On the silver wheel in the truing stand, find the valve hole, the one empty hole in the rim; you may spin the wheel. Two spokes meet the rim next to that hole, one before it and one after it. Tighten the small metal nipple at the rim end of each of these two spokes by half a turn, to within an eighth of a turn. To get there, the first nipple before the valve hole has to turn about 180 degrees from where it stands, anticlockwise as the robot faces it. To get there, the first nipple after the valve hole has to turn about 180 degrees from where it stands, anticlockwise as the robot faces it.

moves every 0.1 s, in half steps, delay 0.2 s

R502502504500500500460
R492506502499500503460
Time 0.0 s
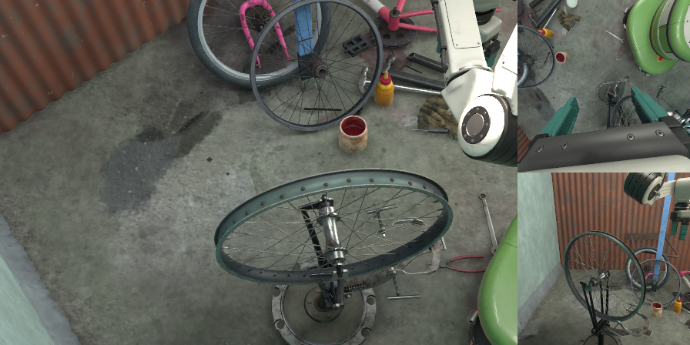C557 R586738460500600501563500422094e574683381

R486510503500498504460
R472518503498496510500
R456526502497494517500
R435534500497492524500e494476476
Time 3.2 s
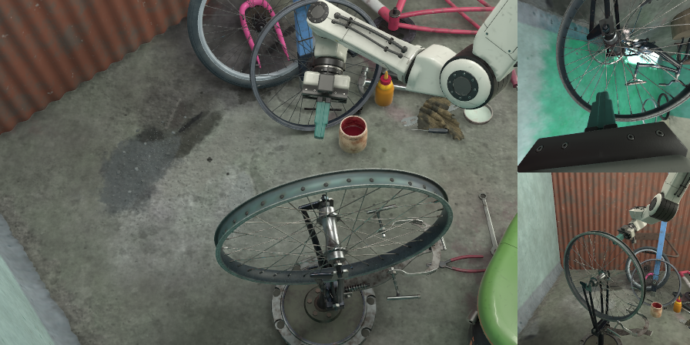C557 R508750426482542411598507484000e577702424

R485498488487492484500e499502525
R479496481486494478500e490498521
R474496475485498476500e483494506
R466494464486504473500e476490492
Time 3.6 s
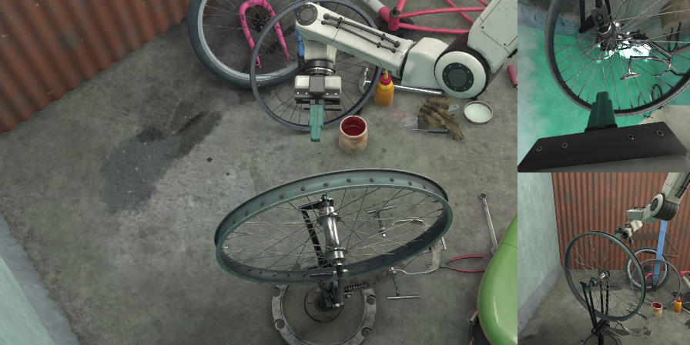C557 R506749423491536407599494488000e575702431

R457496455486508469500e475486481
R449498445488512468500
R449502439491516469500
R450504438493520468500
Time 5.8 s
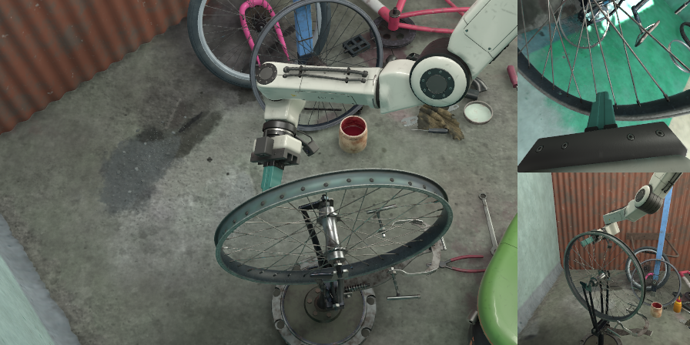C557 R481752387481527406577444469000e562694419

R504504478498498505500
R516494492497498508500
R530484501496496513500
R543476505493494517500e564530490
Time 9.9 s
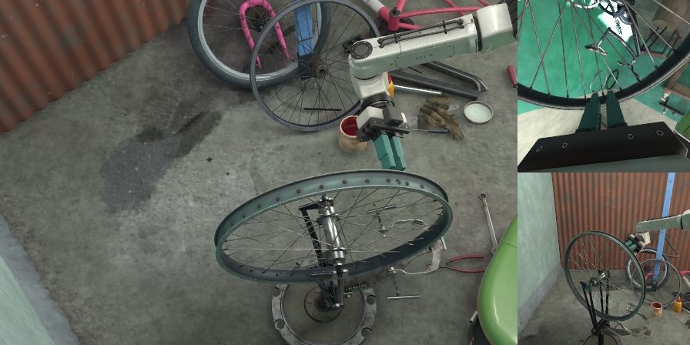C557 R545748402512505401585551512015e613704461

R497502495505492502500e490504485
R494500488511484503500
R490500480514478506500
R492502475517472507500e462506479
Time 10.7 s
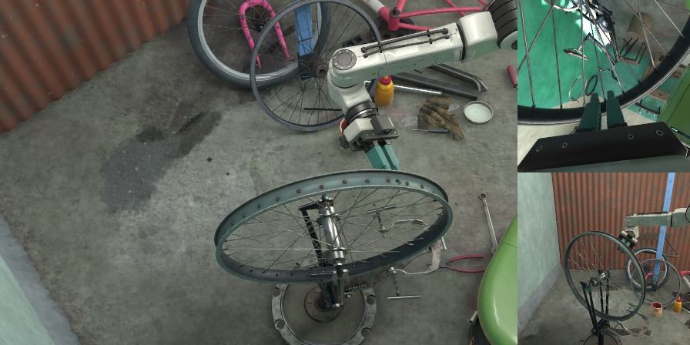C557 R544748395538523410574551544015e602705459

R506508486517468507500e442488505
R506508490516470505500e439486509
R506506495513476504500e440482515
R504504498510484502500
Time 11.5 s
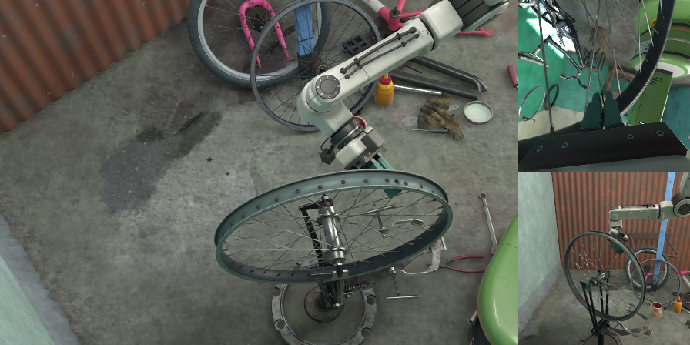C557 R545749390562542433551543574010e585699466

hold
hold
R500502504
hold
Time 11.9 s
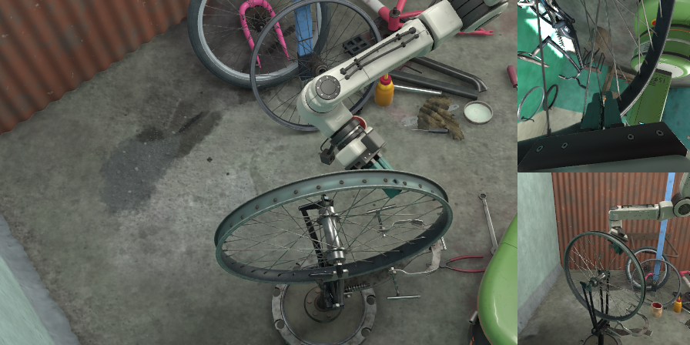C557 R545749390562542433551543574004e585699466

R500502504497504499500
R500502504495508498500
R500502504489518497500
R498502505484528495500
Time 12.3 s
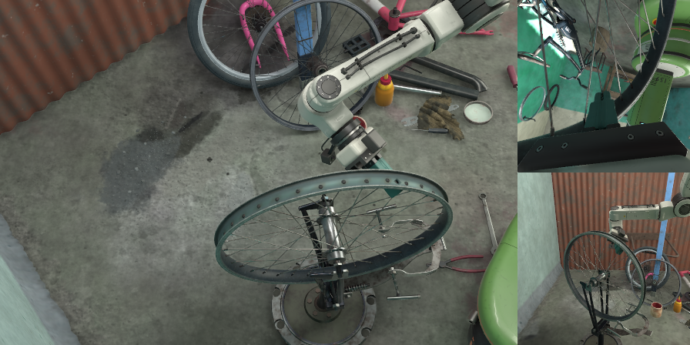C557 R545749390559540430555545571003e586700465

R498500505481532494500
R498500505481532494500
R499502503478534493500
R500502504478534493500
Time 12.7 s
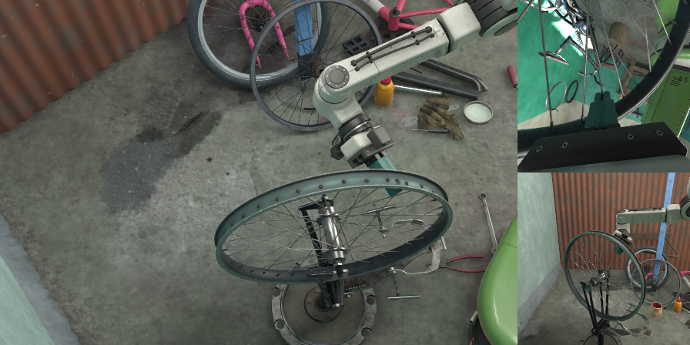C557 R545749390542527413571550550003e598703464

R498502505478534493500
R497502504478532493500
R497502504477532494500
R498502505477532494500
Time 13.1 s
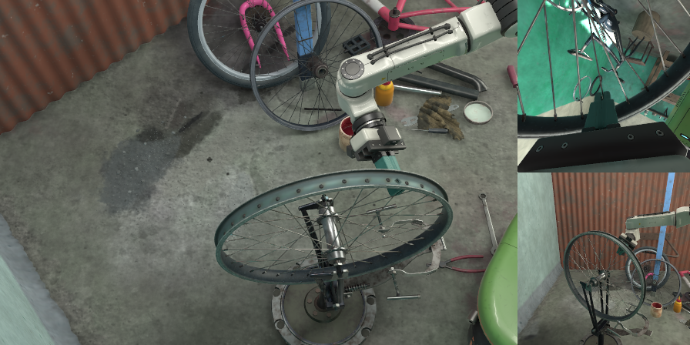C557 R545749390522514403582551526003e608703464

R498500505475534495500
R497500504475534495500
R497500504475532495500
R497500504475532495500
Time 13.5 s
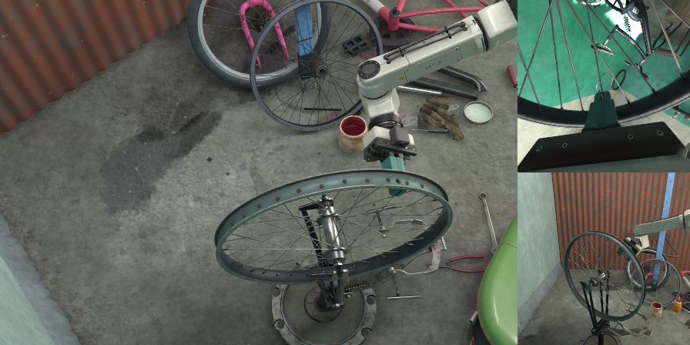C557 R545749390498497400587549497003e616703465

R497502504474532498500
R498502505474532498500
R497500504474532498500
R498500505475530499500
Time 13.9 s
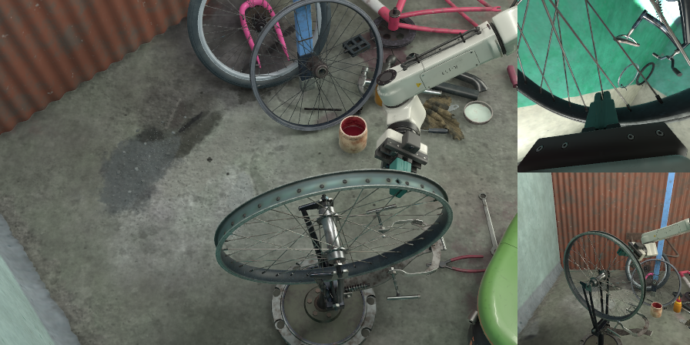C557 R545749390475480405585542469003e622703462

R497500504479526499500e502504486
R497500504484520499500e491502500
R500502504490512503500
R500502504
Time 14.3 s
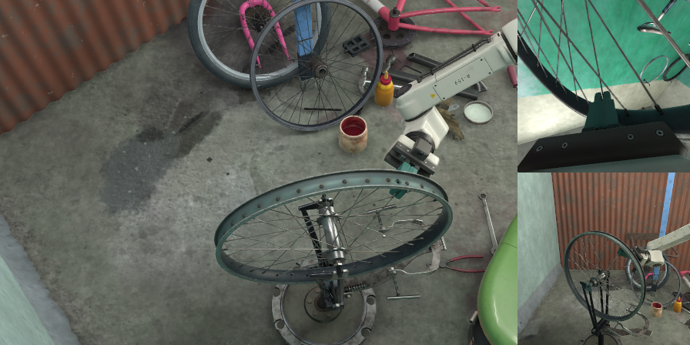C557 R544749390457468416578534447003e623704460

hold
hold
R500502504499500503510
R500502504499500503506
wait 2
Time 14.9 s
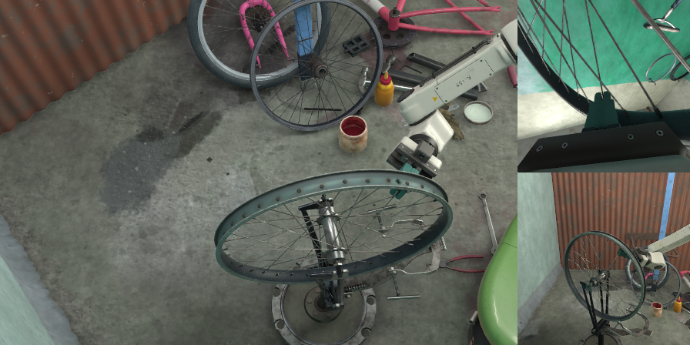C557 R545749390456467417577534446006e623704460

R499502503498500501500
hold
hold
R499504503503496501500
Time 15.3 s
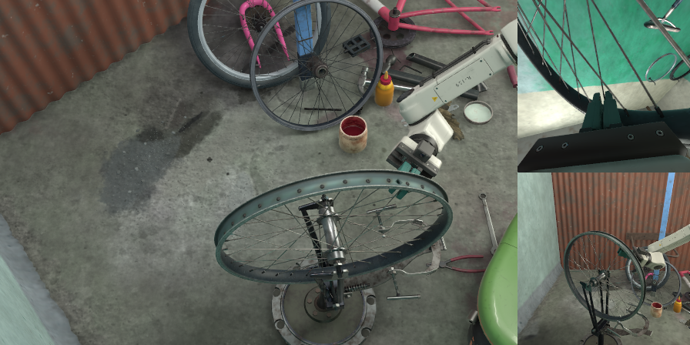C557 R545748390456466417577534445008e623704459

R499504503507492501500
R499504503512484501500
R499504503517476503500
R501504502522470504500e476494532
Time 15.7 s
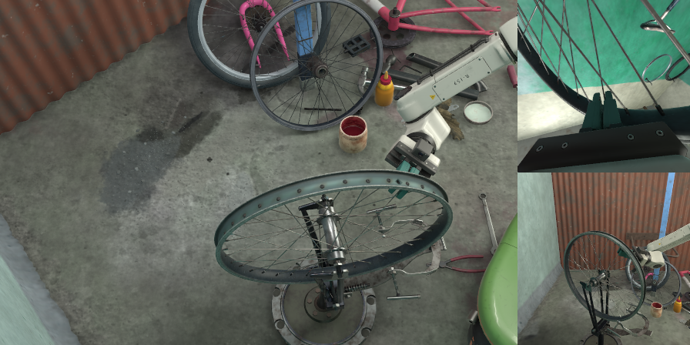C557 R545748390463471411581538454008e622703461

R501504502524468503500
R499504503522468504500
R499504503523470506500
R501504502523468506500
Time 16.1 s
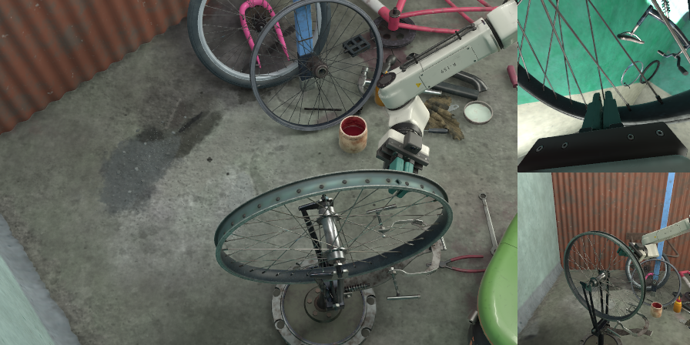C557 R545748390483485403586545478008e617702468

R499504503523468506500
R499506503523468506500
R502504504522468507500
R501504502522468507500
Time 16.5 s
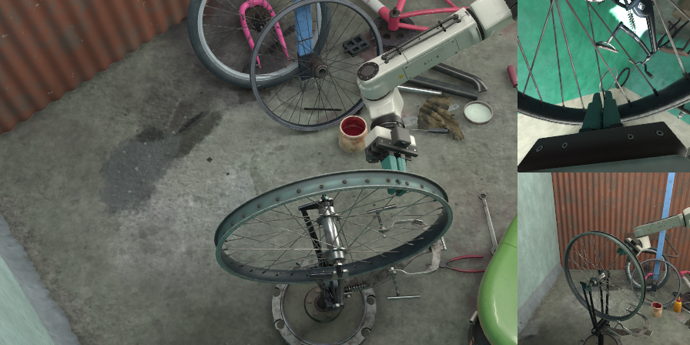C557 R545749390507502400586551507008e609700472

R499504503522468507500
R499504503522468507500e442490505
R500504504521468505500
R502504504521466505500
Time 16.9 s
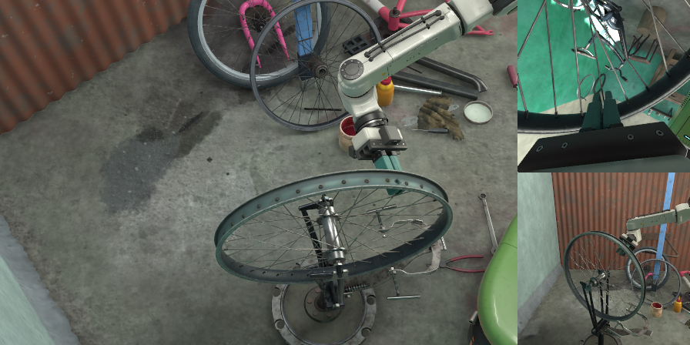C557 R545749390530518406578552535008e599698475

R501504502520466508500
R499504503520466508500
R499502503519466506500
R499502503515472503500
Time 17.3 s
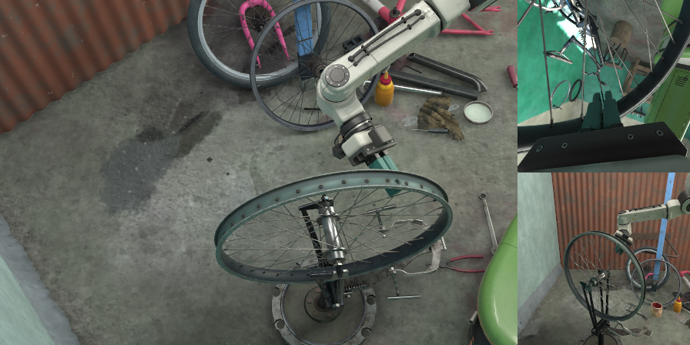C557 R545749390551534421563548561008e586695475

R501502502511480503500
R500504504505490502500
R499502503503496501500
hold
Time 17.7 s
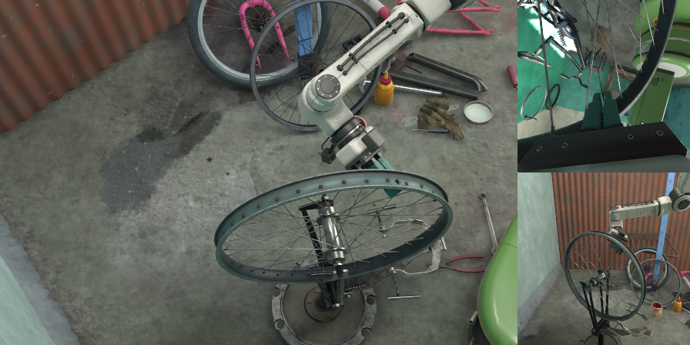C557 R545749391562541433551543574008e578693474

R501502502500500500492
hold
hold
hold
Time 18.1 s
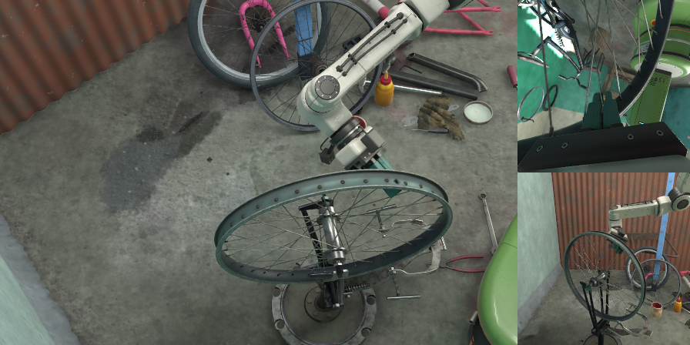C557 R545749390562542433551543574008e577693474

hold
hold
hold
R499502503497504499500
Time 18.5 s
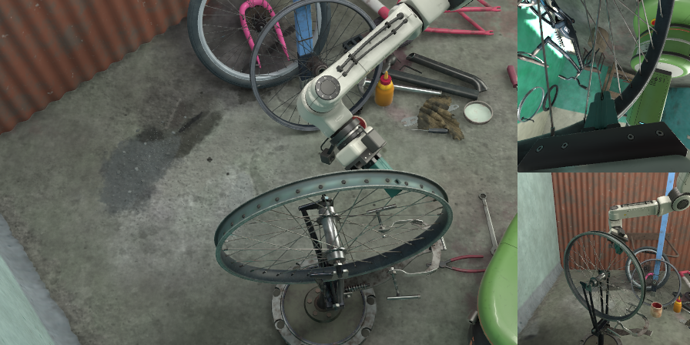C557 R545749390562542434551543575003e577693474

R499502503493510499500
R499504503487518497500e524510499
R499502503484526495500
R500502504481532494500
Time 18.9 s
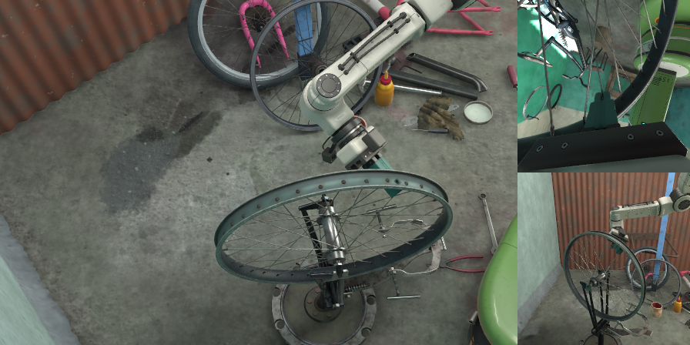C557 R545749390556537425559546567003e581694475

R497502504479534495500
R497502504479534495500
R499502503480534492500
R497502504478532493500
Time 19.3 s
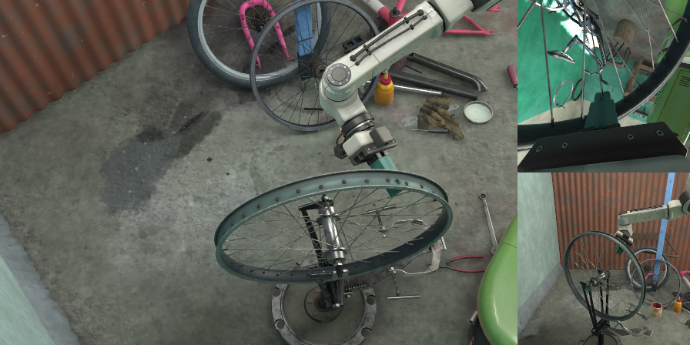C557 R545749390536523410575551543003e594697475

R497502504478532493500
R497502504477532494500
R500502504477532494500
R499502503477532494500
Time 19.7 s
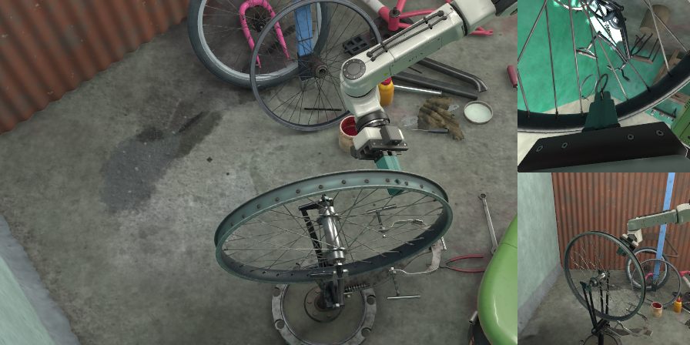C557 R545749390516509402584551519003e606700473

R497502504475532495500
R497502504475532495500
R497502504475532495500
R497502504476532497500
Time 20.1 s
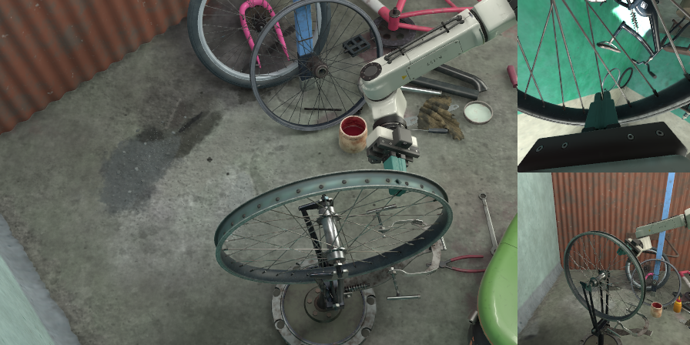C557 R545749390489490401587547486003e615701469

R497502504476532497500
R497502504476530497500
R497502504474530498500
R497502504479526499500
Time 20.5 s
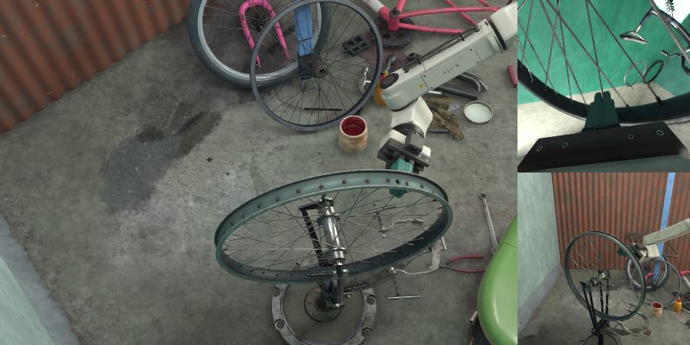C557 R545748390467474409582539459003e621703464

R498502505485520501500
R498502505491512500500
hold
hold
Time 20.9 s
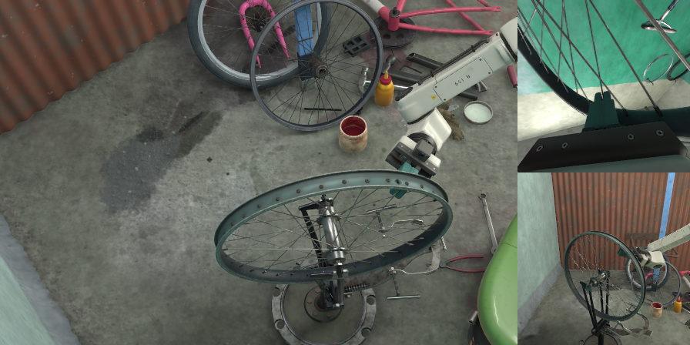C557 R544748390455467417577533446003e623704460

R499502503500500500500
hold
hold
hold
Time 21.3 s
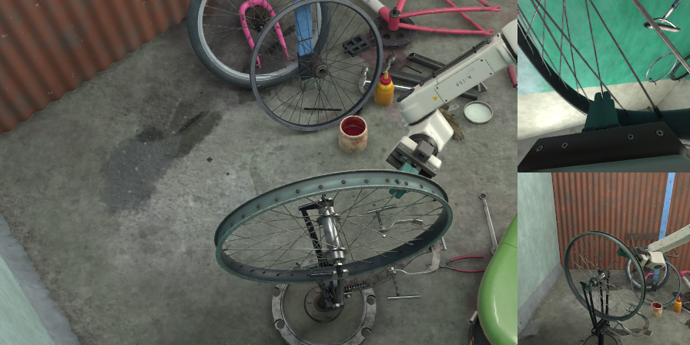C557 R544748390455467417577533446003e623704460

hold
R500504504500500500510
R500504504500500500506
hold
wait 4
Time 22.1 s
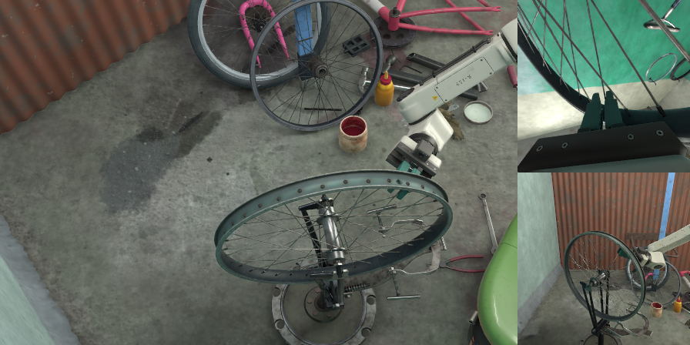C557 R545748390456467417577533446012e623704460

hold
R501504506
R505508513501496502500
R508512525505492504507
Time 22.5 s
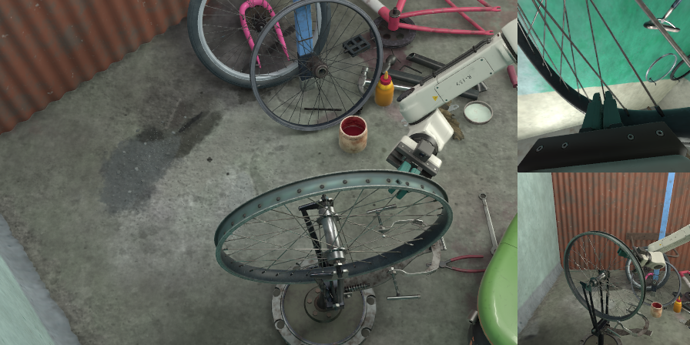C557 R545748390455467417577533446008e623704460

R511514535511488503500
R503508537516484501500
R483492529521482496500
R468482516522482495500
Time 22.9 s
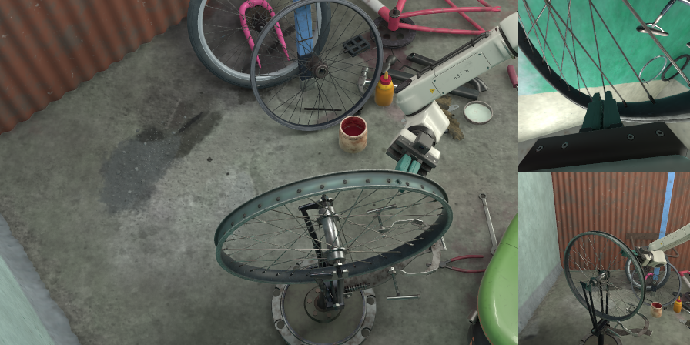C557 R546750396463473411581538455011e623702464

R466480508520482494500
R471486504513484495500
R481492503507490496500
R493500504504494498500
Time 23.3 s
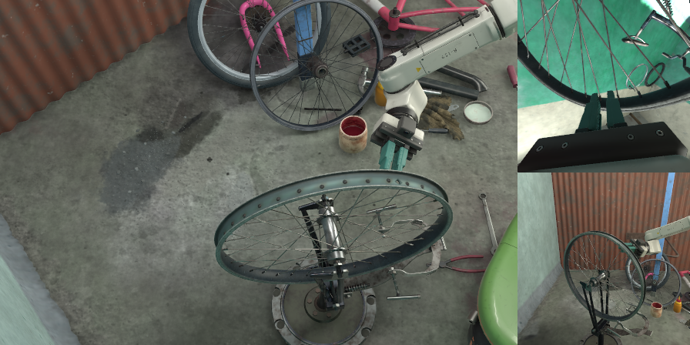C557 R540746398475487404587541472015e619700472

R497504504502498499500
R499504503
hold
hold
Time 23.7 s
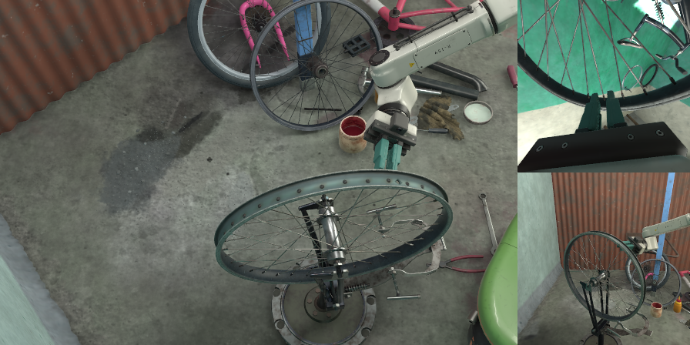C557 R539745398477489403588540475015e618700473

hold
hold
R498506505
R498508505
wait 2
R497502499
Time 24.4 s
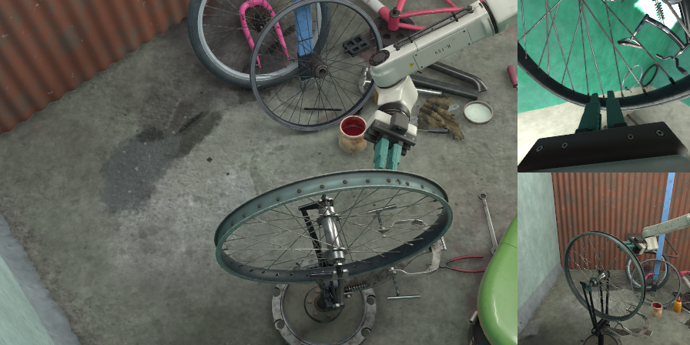C557 R539746399477489403588540475015e618700472

R496502493
R494500483
R491496478499500498496
R490496476
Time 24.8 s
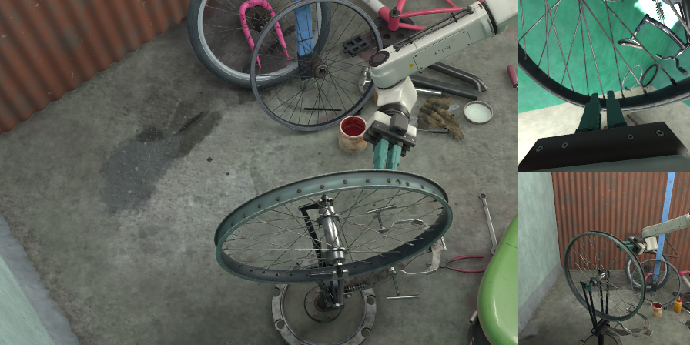C557 R539745397477489403588540475015e618700472

R492500475
R494500479
R495500485
R496502493
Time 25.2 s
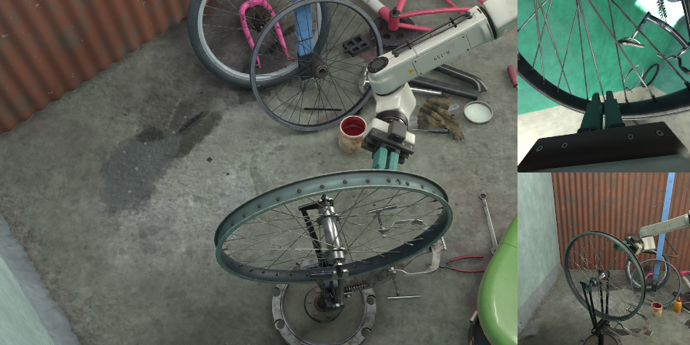C557 R537744391477489403588540474011e617701470

hold
hold
R499504503500498500489
hold
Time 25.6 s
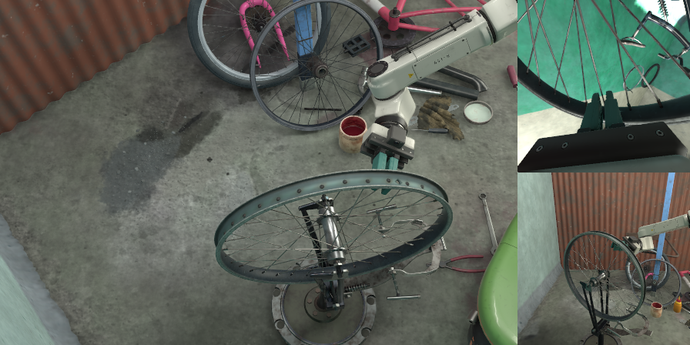C557 R537744390477489403588540474011e617701470

R499504503
hold
hold
hold
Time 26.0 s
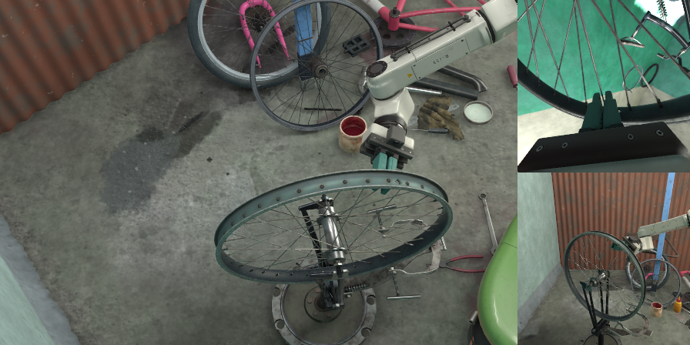C557 R537744390478489403588540475004e616701470

R499504503498502501500
R499504503498506501500
R499504503496510502500
R499504503492518502500
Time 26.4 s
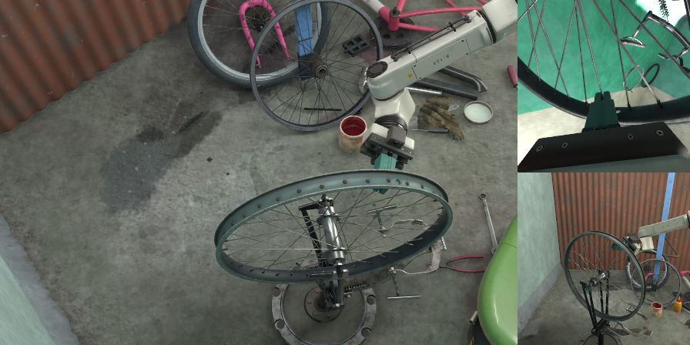C557 R536744390475487404587540472003e617701469

R497502504488526504500
R497502504488530504500
R497502504488528504500
R497504504492522502500
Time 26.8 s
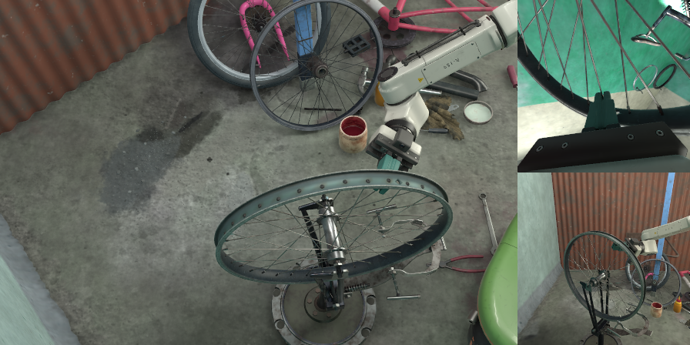C557 R536744390460480410580540456003e623702466

R497504504493516499500e507502492
hold
hold
hold
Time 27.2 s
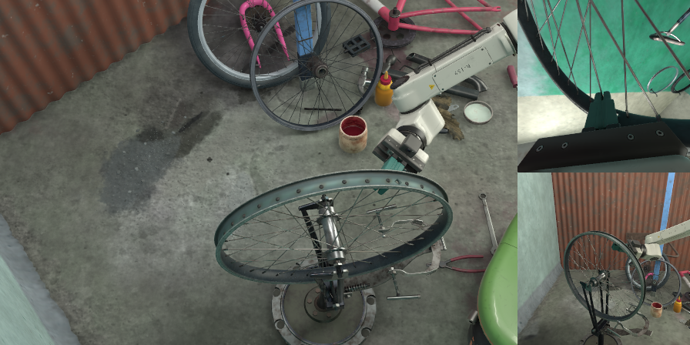C557 R536743390451475417573540445003e625702464

hold
R500504504499500498510
R499504503499500498506
hold
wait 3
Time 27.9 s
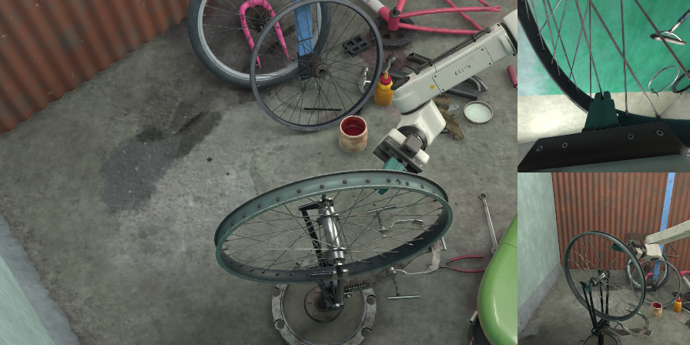C557 R536744390451476417574539445008e625702464

R499504503502498499500
R499504503504492498500
R501502502505482497500
R501504502509472495500
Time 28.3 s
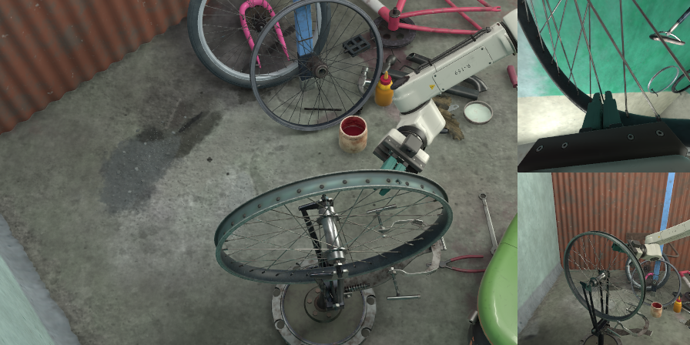C557 R536744390452477415575539447008e625702465

R501504502513466495500
R501504502515462495500
R501504502517462494500
R501504502517464494500
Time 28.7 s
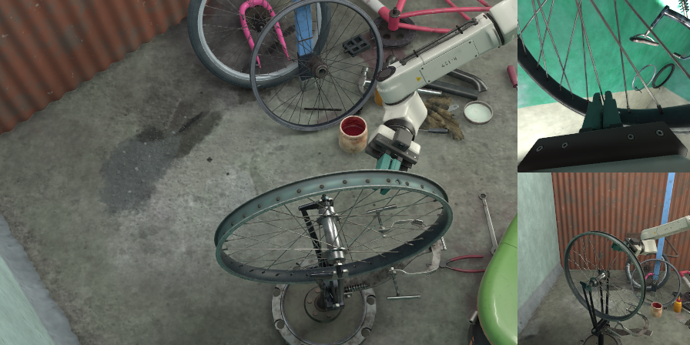C557 R536744390473486405587540470008e617701470

R501504502515464495500
R501506502515464495500
R501504502517464494500
R502504504517466494500
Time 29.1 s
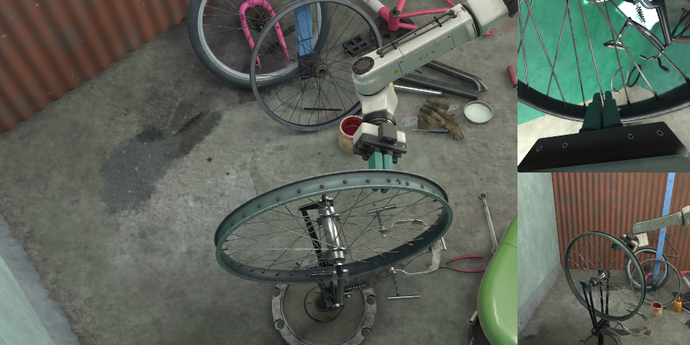C557 R537744390500499400592538499008e606700473

R502504504518466495500
R502506504518466495500e428486505
R502504504518464495500
R502504504518466495500
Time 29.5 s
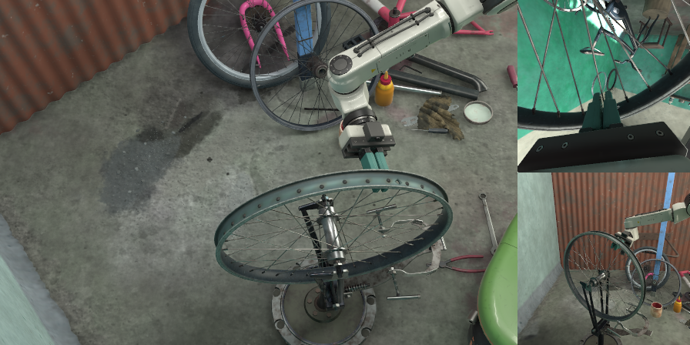C557 R537744390529513405590532531008e594697475

R502504504519466497500
R500504504519466497500
R499504503519466497500
R500502504519466497500e417470477
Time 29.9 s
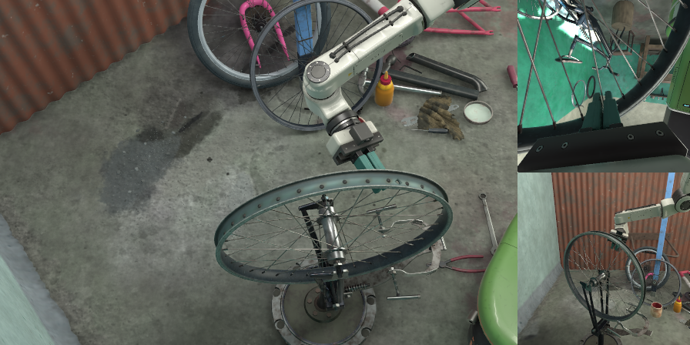C557 R538744390550523416580524554008e578693475

R502502504514470497500
R500502504511478499500
R499504503506488499500
hold
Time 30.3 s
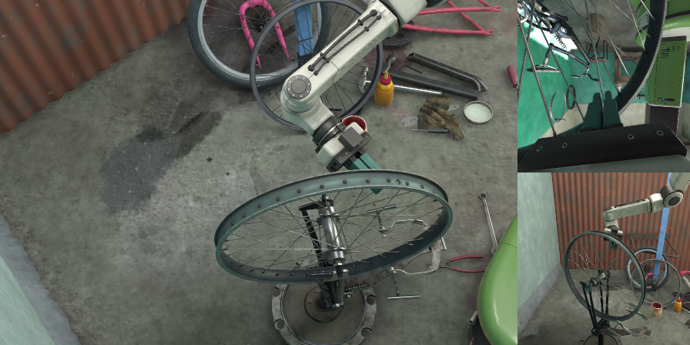C557 R538744390567531433566515573008e565688472

hold
R502502504500500500500
R502502504500500500492
hold
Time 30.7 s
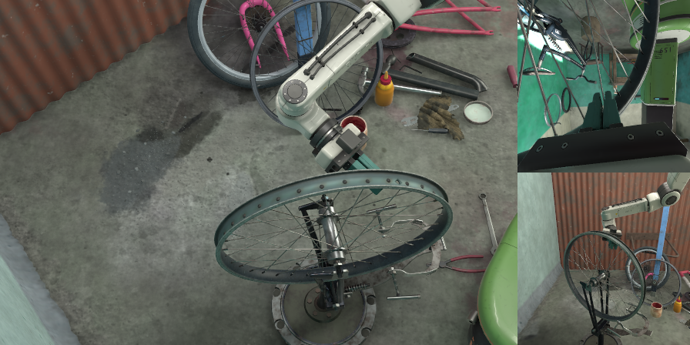C557 R538744390568531434566515574008e564687472

hold
hold
hold
hold
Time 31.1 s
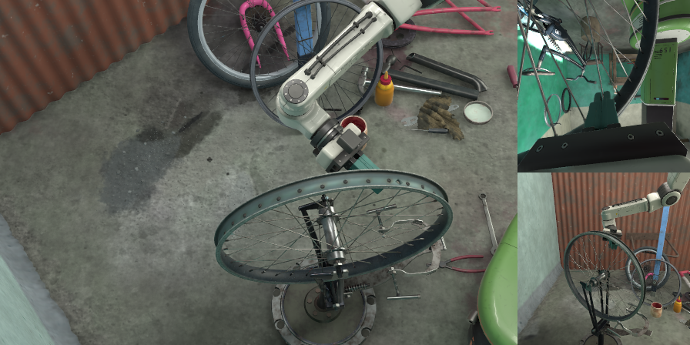C557 R538745390568531434566514574004e564687472

R499502503496502502500
R499502503494508501500
R498502501490518503500
R498502501484526504500
R498502501479532504500e557526507
